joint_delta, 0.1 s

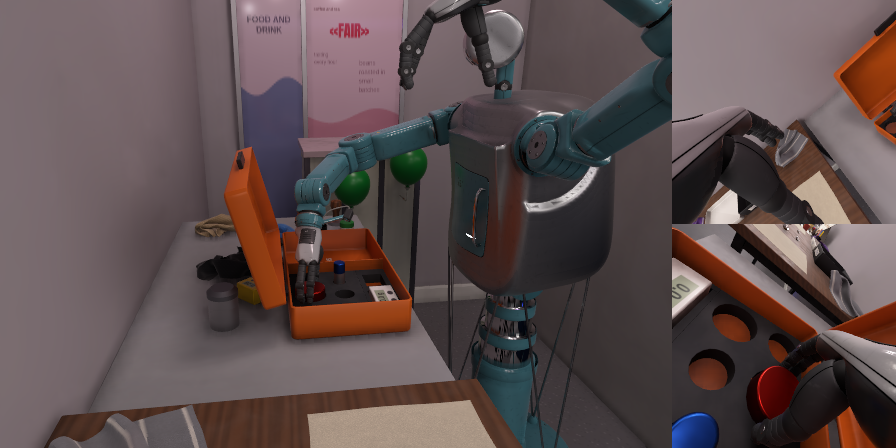R joints 84 6 -92 68 85 -45 -13, 533 89 851, 0 0 -100, 31 95 0, 71, tips 15 4 125, 21 89 126, 4 90 125. L joints 24 120 26 94 118 -90 16, 372 428 1315, 0 0 -100, -100 0 0, 96, tips 15 12 123, 21 -106 124, 4 -106 125. Torso joints 277. Base. Camera 626 1099 1340, -14 -94 -31, -99 15 0

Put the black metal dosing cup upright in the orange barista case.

R500500500500500500500504t500498500i500502500m500502500 B500500500
